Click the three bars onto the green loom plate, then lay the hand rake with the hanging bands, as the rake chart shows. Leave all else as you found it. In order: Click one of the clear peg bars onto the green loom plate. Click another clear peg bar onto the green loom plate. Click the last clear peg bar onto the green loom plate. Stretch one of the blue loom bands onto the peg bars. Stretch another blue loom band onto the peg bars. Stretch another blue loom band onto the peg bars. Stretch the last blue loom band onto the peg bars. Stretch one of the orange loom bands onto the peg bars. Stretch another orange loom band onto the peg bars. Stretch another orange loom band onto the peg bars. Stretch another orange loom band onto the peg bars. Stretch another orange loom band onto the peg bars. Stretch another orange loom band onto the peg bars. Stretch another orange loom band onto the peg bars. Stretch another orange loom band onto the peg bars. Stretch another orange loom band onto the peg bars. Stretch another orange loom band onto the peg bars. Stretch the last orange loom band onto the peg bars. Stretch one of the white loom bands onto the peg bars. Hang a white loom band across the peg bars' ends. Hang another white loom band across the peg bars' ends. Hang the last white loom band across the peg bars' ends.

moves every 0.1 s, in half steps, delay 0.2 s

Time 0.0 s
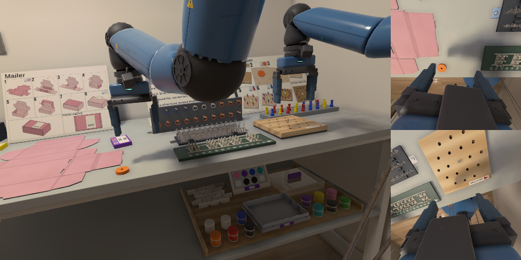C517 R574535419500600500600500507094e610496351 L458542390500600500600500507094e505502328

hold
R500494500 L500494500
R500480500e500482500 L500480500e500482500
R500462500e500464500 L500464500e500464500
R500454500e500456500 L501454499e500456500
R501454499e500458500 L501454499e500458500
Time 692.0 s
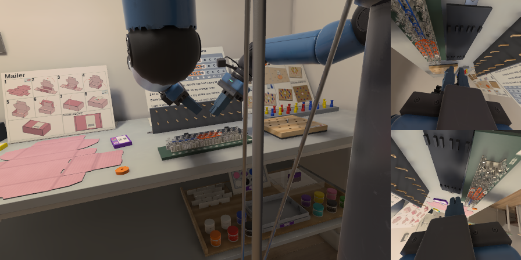C517 R512542427438579502545537419001e583488355 L499537427560571537474474593011e490495330

R502506482525452471500 L442500502497492527500
R504504483519456474500 L443498503497492527500
R504504483515458475500 L443498503497492527500
R502504485514460477500 L445498502497492527500
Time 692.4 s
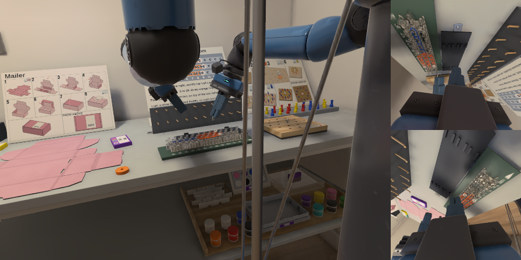C517 R512543423458591501579537451001e580488354 L486536427543582538474471592000e489495330

R502504485512460478500 L448498502498492524500
R502504485508462479500 L456498502499492520500
R502504487506464480500 L469498502498494515500
R502504487506462480500 L483498499498498510500
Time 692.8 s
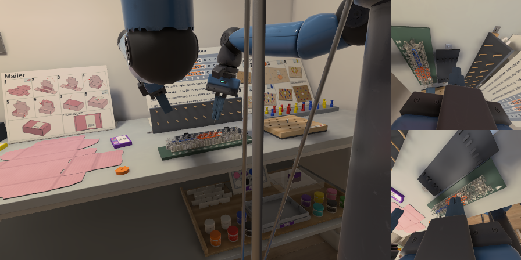C517 R513544419475597501595525482001e576487355 L474536428524589539475467591000e489495332

R502502487505462479500
R502502487504466480500
R502504487501470483500
R502508490500478489500
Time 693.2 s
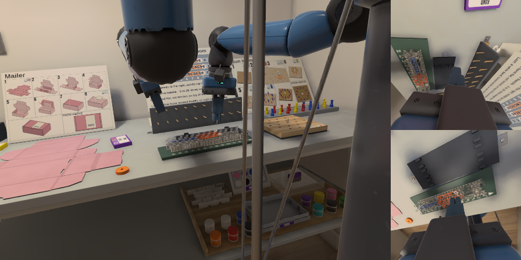C517 R513545416490600500599510512001e571485356 L469535428516591539475466591000e489495332

R502510496500488494500
R501514499500496497500
R500512500
R500506500500500500500 L500500500
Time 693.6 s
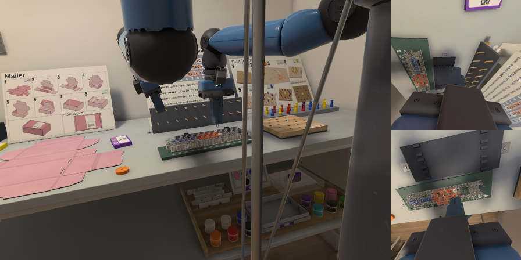C517 R514547414500600499596501529001e568484356 L469536428516591539475466591000e489495332

R500502500
hold
hold
hold
R500506500
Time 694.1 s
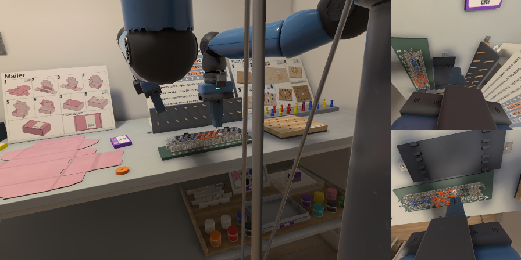C517 R514548414500600500596500529001e568483356 L469536428516591539475466591000e489495332

R500514500
R500514500
R503512500
R504510502
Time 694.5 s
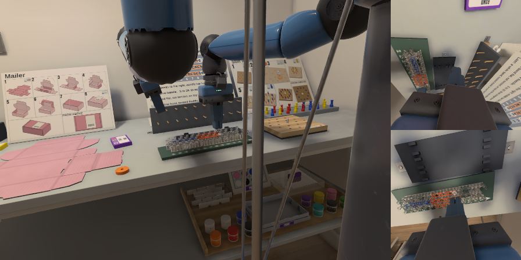C517 R514550414500600500596500529001e568483356 L469536428516591539475466591000e489495332

R506508500
R507504502
R511502503
R514500503
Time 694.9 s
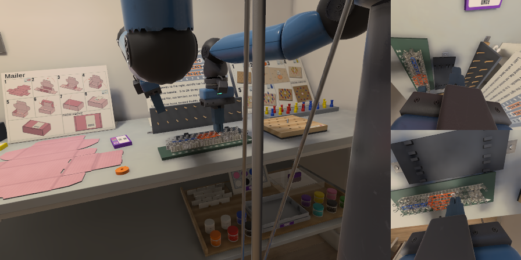C517 R514552415500600500596500529001e568483356 L469536428516591539475466591000e489495332

R514500503
R511500503
R511498503
R511498503501496499500
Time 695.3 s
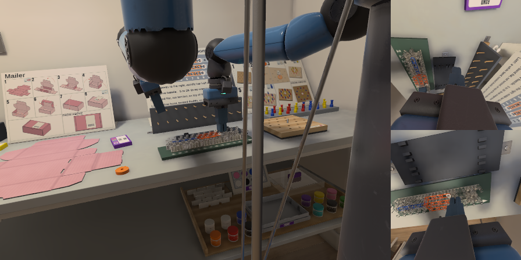C517 R517553415500600500596500529001e570484356 L469536428516591539475466591000e489495332

R511500503501490499500
R510500499500476500496
R510500493500462500500
R509500492500450500500
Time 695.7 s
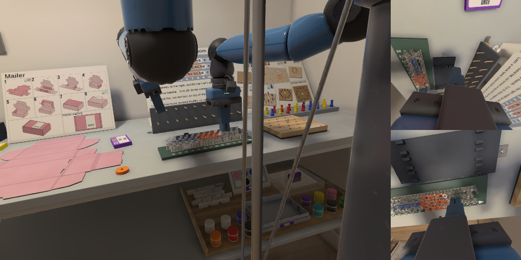C517 R520553416500600500594500535002e571485356 L469536428516591539475466591000e489495332

R505500490500442500509
R503500489500440500500
R500500489500440500500
R500500489499440499500
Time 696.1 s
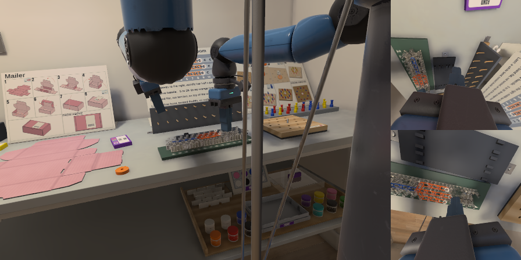C517 R521553414499600500573500568000e573486354 L469536428516591539475466591000e489495332

R499500487500438497500
R496500487501438499500
R493500487500440500500
R492498488499440499500
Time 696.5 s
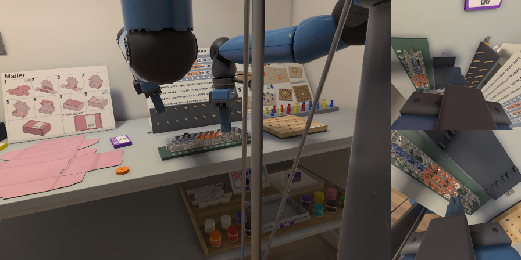C517 R520553412500600501534500594002e573487353 L469536428516591539475466591000e489495332

R489498488499440499500
R489500488499444499500
R489500491499450501500
R490498493499470501500
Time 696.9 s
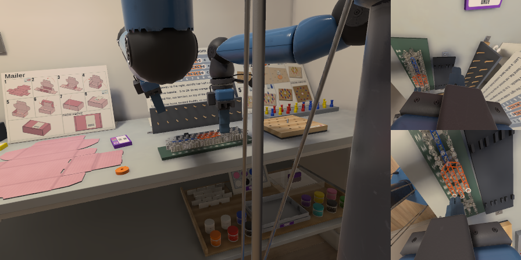C517 R518553411500600501489499599002e573487352 L469536428516591539475466591000e489495332

R495498494
hold
hold
hold
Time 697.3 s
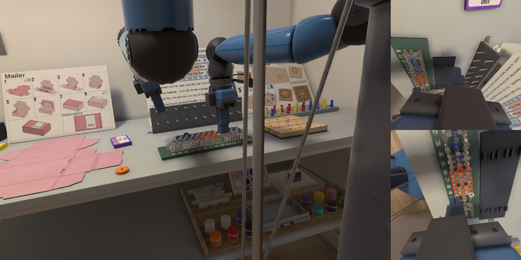C517 R518553410500600500471500596002e572487352 L469536428516591539475466591000e489495332

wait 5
R496500501
R494500508
R494498511
R495498510
R494498511
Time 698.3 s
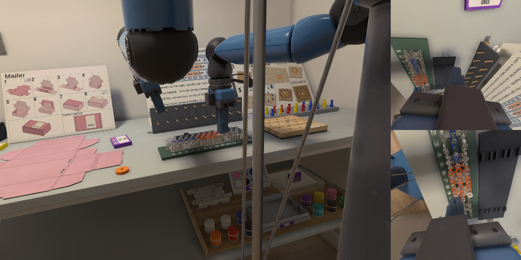C517 R517553411500600500471500596002e571486353 L469536428516591539475466591000e489495332

R495500513
R495500513
R495498513
R494498511
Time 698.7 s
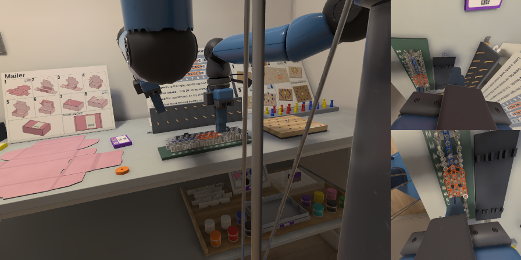C517 R516553414500600500471500596002e570485355 L469536428516591539475466591000e489495332

R494498508
R493498507
R490498507
R489498502
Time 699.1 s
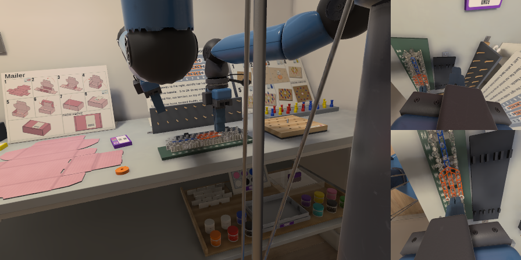C517 R515553416500600500471500596002e568483357 L469536428516591539475466591000e489495332

R487498501
R485498498
R485498498
hold
